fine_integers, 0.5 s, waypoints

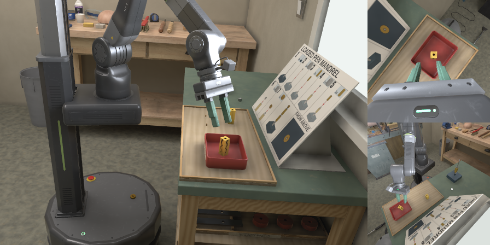R 380 -500 941, 24 -40 -88, -85 -52 0, 40. Camera 109 -1314 1346, 17 88 -44, 98 -16 6
37977,-50014,94111,24802,-13859,6144,4030

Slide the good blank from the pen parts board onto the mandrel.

41363,-41145,94515,29046,-6031,6964,4030
